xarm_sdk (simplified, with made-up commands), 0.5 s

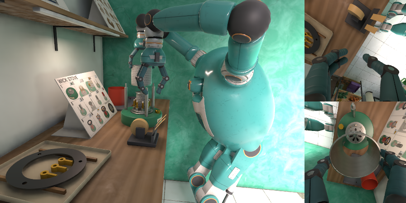R 433 -130 317, 0 -1 -100, 98 19 0, 109, tips 0 -64 146, 12 62 147, -12 62 147. L 402 288 258, 1 0 -100, -96 -27 -1, 35, tips 0 27 145, 12 -25 146, -12 -25 147. Base. Camera 454 979 386, -8 -97 -24, -100 7 4
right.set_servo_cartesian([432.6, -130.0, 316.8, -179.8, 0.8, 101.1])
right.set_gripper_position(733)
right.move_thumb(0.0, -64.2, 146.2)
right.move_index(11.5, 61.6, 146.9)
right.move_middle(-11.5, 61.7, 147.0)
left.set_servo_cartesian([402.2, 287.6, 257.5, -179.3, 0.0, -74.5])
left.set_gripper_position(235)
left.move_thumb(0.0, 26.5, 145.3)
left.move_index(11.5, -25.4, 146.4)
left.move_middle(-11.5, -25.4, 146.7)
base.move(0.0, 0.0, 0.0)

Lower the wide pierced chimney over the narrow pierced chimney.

right.set_servo_cartesian([428.2, -91.9, 306.8, -179.8, 0.9, 106.1])
right.set_gripper_position(632)
right.move_thumb(0.0, -45.8, 148.2)
right.move_index(11.5, 46.2, 149.0)
right.move_middle(-11.5, 48.2, 148.9)
left.set_servo_cartesian([402.2, 287.4, 257.4, -179.3, 0.0, -74.5])
left.set_gripper_position(236)
left.move_thumb(0.0, 26.3, 145.1)
left.move_index(11.5, -24.9, 146.3)
left.move_middle(-11.5, -25.5, 146.6)
base.move(0.0, -0.1, 0.0)
